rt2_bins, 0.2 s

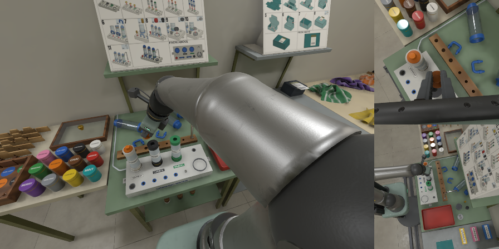R 402 174 220, 28 42 -86, 87 -49 4, 14. Base. Camera 11 127 604, 70 -20 -69, -28 -96 0

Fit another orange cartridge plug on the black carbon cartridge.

0 117 119 121 138 128 127 238 128 128 128
